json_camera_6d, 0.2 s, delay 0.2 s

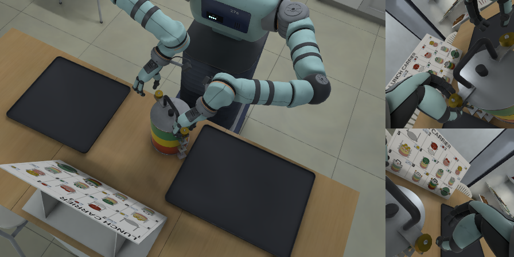R -142 -126 1116, -8 49 87, -85 42 -32, 31, tips 13 17 104, 20 61 105, 5 61 105. L -24 6 1078, -8 49 87, 88 -37 30, 28, tips 13 -19 104, 20 -59 106, 6 -59 105. Base. Camera 1125, 8 -49 -87
{"right": {"position": [-0.142, -0.126, 1.116], "rotation": [0.519, 0.764, -0.382, -0.851, 0.420, -0.317], "gripper": 0.031, "thumb": [0.013, 0.017, 0.104], "index": [0.020, 0.061, 0.105], "middle": [0.005, 0.061, 0.105]}, "left": {"position": [-0.024, 0.006, 1.078], "rotation": [-0.465, -0.788, 0.403, 0.881, -0.369, 0.295], "gripper": 0.028, "thumb": [0.013, -0.019, 0.104], "index": [0.020, -0.059, 0.106], "middle": [0.006, -0.059, 0.105]}, "base": [0.000, 0.000, 0.000]}

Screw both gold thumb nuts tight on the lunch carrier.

{"right": {"position": [-0.118, -0.126, 1.124], "rotation": [0.519, 0.764, -0.382, -0.851, 0.420, -0.316], "gripper": 0.032, "thumb": [0.014, 0.017, 0.104], "index": [0.020, 0.062, 0.105], "middle": [0.005, 0.061, 0.105]}, "left": {"position": [-0.024, 0.006, 1.078], "rotation": [-0.465, -0.788, 0.404, 0.881, -0.369, 0.295], "gripper": 0.028, "thumb": [0.012, -0.019, 0.104], "index": [0.020, -0.059, 0.105], "middle": [0.006, -0.059, 0.105]}, "base": [0.000, 0.000, 0.000]}
